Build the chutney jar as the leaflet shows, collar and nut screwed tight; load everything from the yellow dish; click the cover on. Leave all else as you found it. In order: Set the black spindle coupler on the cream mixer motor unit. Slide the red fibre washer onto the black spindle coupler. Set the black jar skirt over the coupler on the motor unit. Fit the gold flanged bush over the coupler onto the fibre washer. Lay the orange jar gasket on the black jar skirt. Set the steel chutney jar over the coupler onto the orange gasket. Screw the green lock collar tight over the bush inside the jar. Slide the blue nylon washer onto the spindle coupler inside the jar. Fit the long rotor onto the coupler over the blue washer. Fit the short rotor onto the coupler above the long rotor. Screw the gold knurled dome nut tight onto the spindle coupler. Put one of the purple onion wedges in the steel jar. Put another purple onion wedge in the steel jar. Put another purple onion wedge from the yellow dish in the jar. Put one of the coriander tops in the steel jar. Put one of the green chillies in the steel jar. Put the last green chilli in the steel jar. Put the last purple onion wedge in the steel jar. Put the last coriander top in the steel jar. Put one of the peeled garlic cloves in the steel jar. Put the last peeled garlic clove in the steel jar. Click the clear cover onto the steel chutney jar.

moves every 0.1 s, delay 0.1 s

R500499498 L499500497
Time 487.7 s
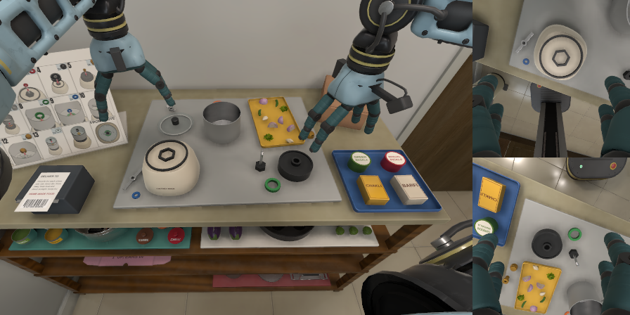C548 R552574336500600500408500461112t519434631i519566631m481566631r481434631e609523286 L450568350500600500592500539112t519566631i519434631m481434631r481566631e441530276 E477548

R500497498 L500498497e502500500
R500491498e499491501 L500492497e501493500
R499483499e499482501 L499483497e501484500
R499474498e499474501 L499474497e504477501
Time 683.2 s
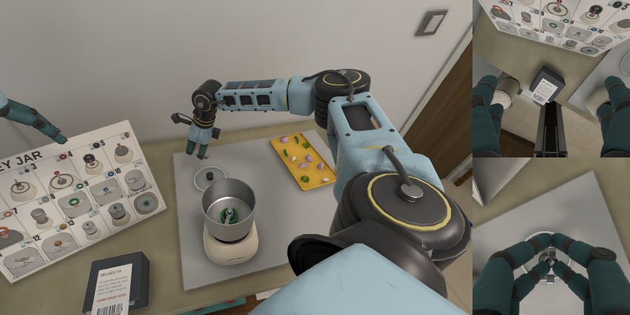C546 R472626375473596505511498599000t519494631i519507631m481509631r481491631e555556341 L406568319500600500569500573112t519566631i519434631m481434631r481566631e428531247 E454546

R527454436498468499500
R527454436498468500500
R527454436498468500500
R527454436499468501500
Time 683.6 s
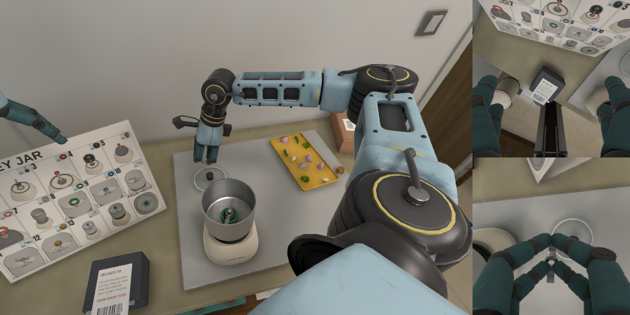C546 R480612356473596495477499597000t519494631i519507631m481509631r481491631e568553337 L406568319500600500569500573112t519566631i519434631m481434631r481566631e428531247 E454546

R527456436499468502500
R528466435499467503500
R528480435498468504500
R525501441498471504500
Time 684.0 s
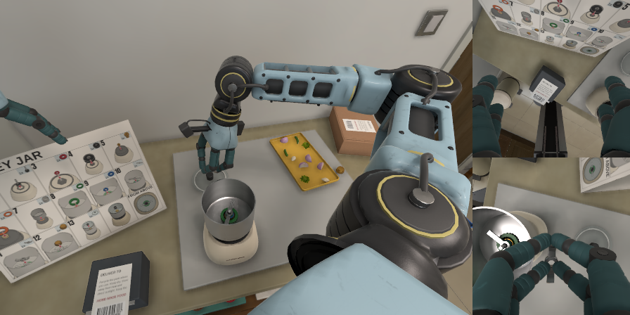C546 R488601336474595486446497584000t519494631i519507631m481509631r481491631e578551331 L406568319500600500569500573112t519566631i519434631m481434631r481566631e428531247 E454546

R520517452498476503500
R514524466499483502500
R508523479
R504516488499495501500i500497498
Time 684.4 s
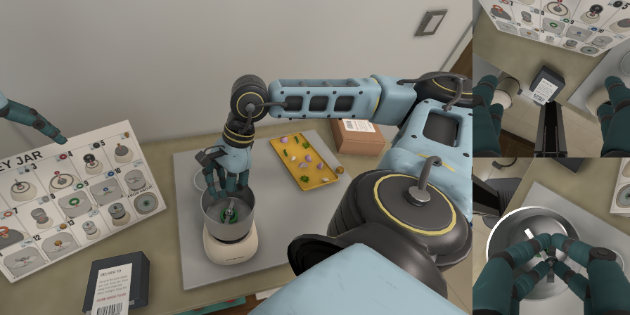C546 R494607324474594480430496571000t519494631i519507631m481509631r481491631e584552327 L406568319500600500569500573112t519566631i519434631m481434631r481566631e428531247 E454546

hold
hold
hold
hold
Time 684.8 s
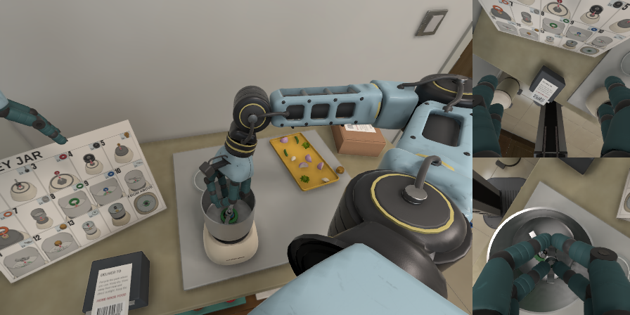C546 R494609323474594478428496570000t519494630i519507630m481509631r481491631e584552326 L406568319500600500569500573112t519566631i519434631m481434631r481566631e428531247 E454546

hold
R500500499
hold
R500500499
R500501500
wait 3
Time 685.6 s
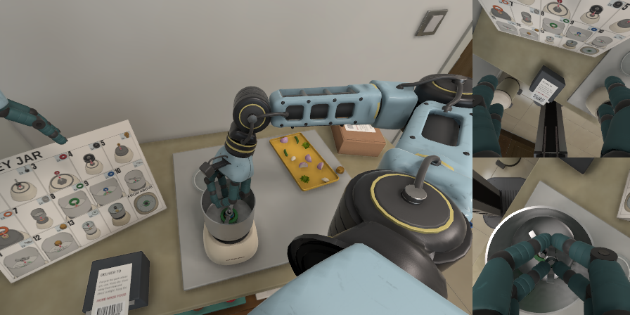C546 R494609323474594478428496570000t519494630i519507630m481509631r481491631e584552326 L406568319500600500569500573112t519566631i519434631m481434631r481566631e428531247 E454546

hold
R500503493504500496500
R501507488508500492500
R501510486510500490500
R501511488509500491500
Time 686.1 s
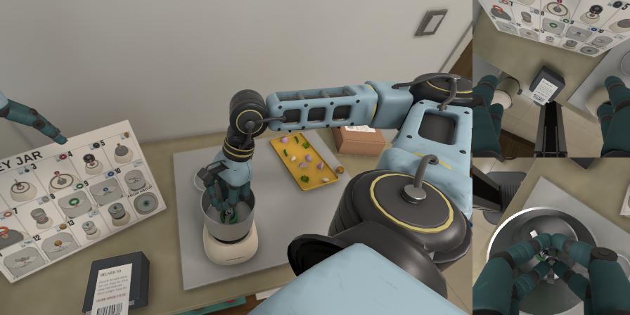C546 R494611321480597484428497569000t519494630i519507630m481509631r481491631e581552329 L406568319500600500569500573112t519566631i519434631m481434631r481566631e427531247 E454546

R500512492
R500513495
R501513497
R501513498i500496499
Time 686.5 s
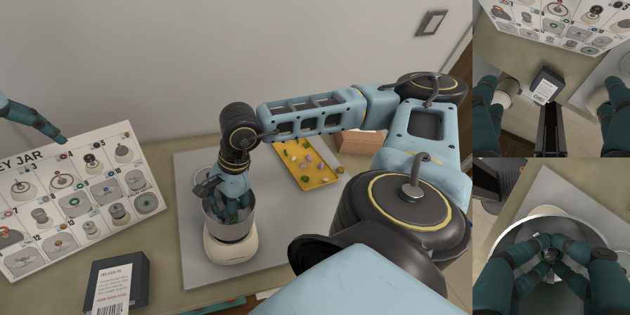C546 R495616320485598489428497569000t519494630i519507630m481509631r481491631e579553331 L406568319500600500569500573112t519566631i519434631m481434631r481566631e428531247 E454546

hold
R500505498
Rt500499500i500499499m500499499r500501499
Rt500495500i500504500m500503500r500498500
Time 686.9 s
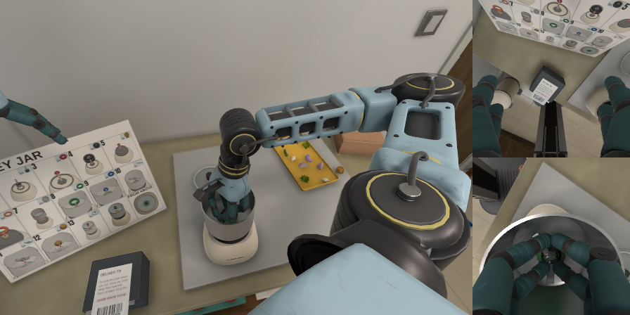C546 R495618320485598489428497569000t519493631i519507630m481509630r481491630e578554331 L406568319500600500569500573112t519566631i519434631m481434631r481566631e428531247 E454546

Rt500492501i500507501m500505501r500495501
Ri500507501m500505501r500495501
Rr500496501
Rr500498500
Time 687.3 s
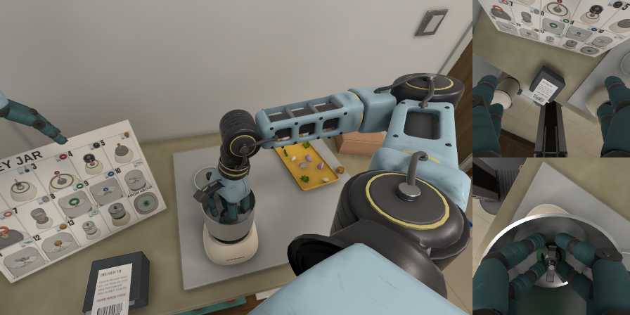C546 R495618319485598489428497569012t519486631i519514631m481514631r481486631e579554331 L406568319500600500569500573112t519566631i519434631m481434631r481566631e428531247 E454546

hold
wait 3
R500490499t500498500i500501500m500501500r500498500
R501479499500501500500
R506465503500506499500i500501500m500501500r500499500
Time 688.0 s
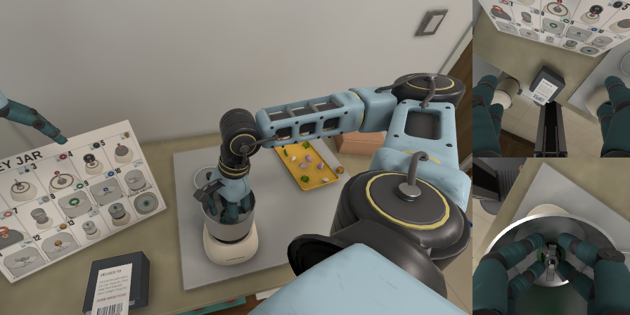C546 R495616320485598489428497569015t519484631i519515631m481515631r481484631e579553330 L406568319500600500569500573112t519566631i519434631m481434631r481566631e428531247 E454546

R513457508499514498500
R526460515497526496500
R537468522496537494500e530500473 Le502501501
R545481528495545493500
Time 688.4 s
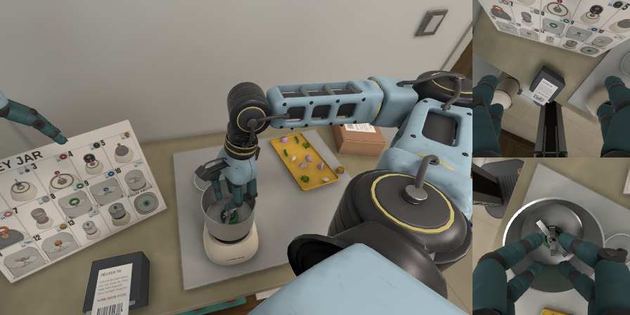C546 R501604324486598490445500583016t519484631i519516631m481516631r481484631e586551325 L406568319500600500569500573112t519566631i519434631m481434631r481566631e428531247 E454546

R549492530495549493500
R550503531495551493500
R551510531495552493500
R551516531496552493500e520502467
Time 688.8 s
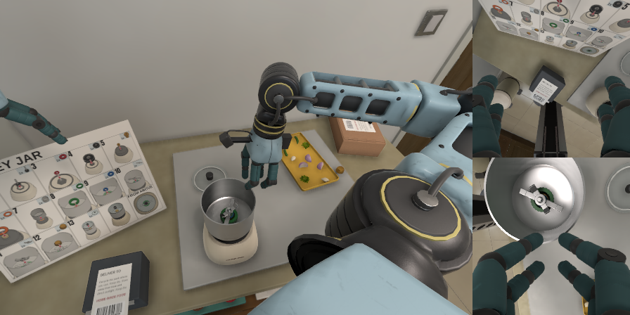C546 R516603334487599491495508600016t519484631i519516631m481516631r481484631e595552314 L406568319500600500569500573112t519566631i519434631m481434631r481566631e428531247 E454546

R551519531496551493500e518501471
R550521530497550493500e514501474
R551522531497550493500e511499478
R551522531497551494500e509498482
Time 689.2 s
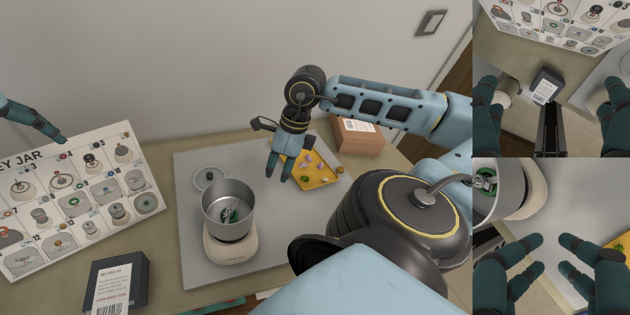C546 R531609344490599493548511587016t519484631i519516631m481516631r481484631e600553305 L406568319500600500569500572112t519566631i519434631m481434631r481566631e428531247 E454546

R551522531498551494500e506498485
R550522530498551494500e505498489
R550522530498551494500e502499492
R550522531499551494500e501499497
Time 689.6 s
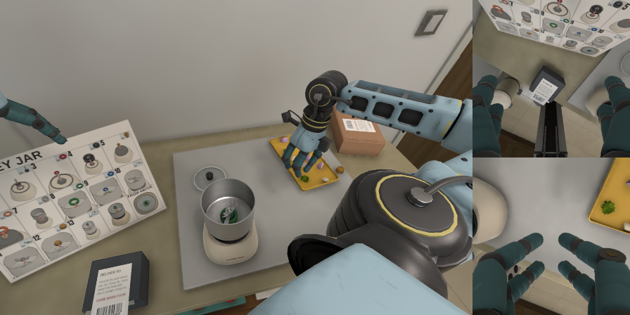C546 R547616354492599494587510549016t519484631i519516631m481516631r481484631e602552301 L406568319500600500569500573112t519566631i519434631m481434631r481566631e428531247 E454546

R551522531499551495500
R551522531500551495500
R551522531500551495500
R550522531500551495500e495503508
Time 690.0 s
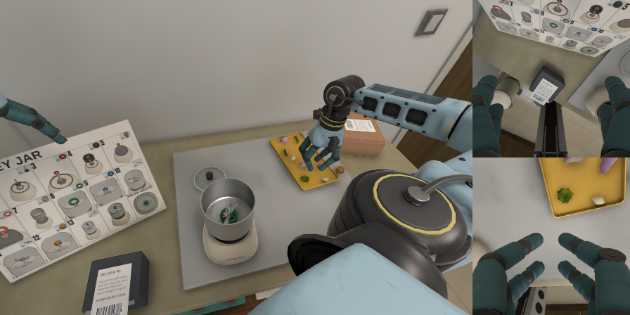C546 R562623364494600496600506496016t519484631i519516631m481516631r481484631e602551301 L406568319500600500569500572112t519566631i519434631m481434631r481566631e428531247 E454546

R550522531500551495500e494505511
R550522531501550496500
R550522531501550496500
R550521530501550496500
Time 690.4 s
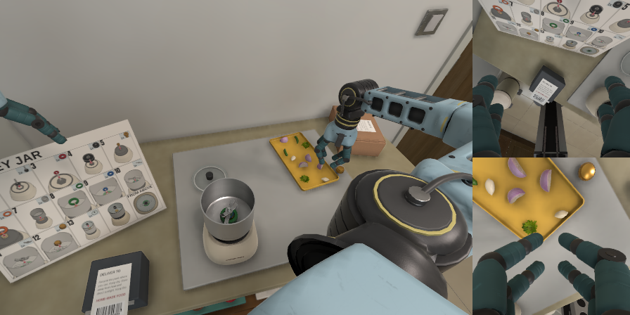C546 R577630374496600497584502445016t519484631i519516631m481516631r481484631e600553305 L406568319500600500569500573112t519566631i519434631m481434631r481566631e428531247 E454546

R549521529501549496500
R544520527502545496500
R537520523502538497500
R527519516502527497500
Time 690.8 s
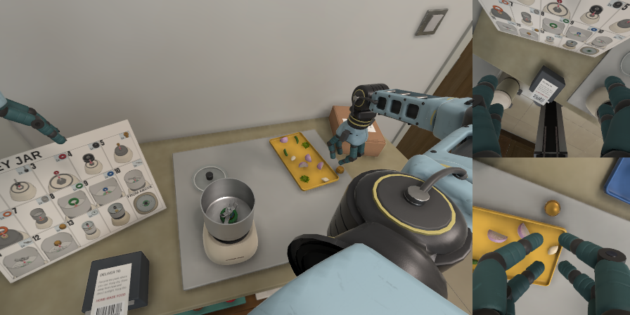C546 R591637383498600499548500412016t519484631i519516631m481516631r481484631e596554312 L406568319500600500569500573112t519566631i519434631m481434631r481566631e428531247 E454546

R517518510502517498500
R509512504
R504506501501504499500
hold
